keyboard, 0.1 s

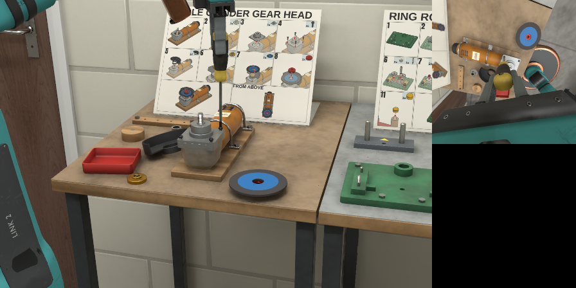R -3 270 1177, 0 100 0, 20 0 -98, 31. Camera 532, -1 38 93, 100 3 0

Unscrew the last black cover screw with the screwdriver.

> d2 r12 w3 e1 x9
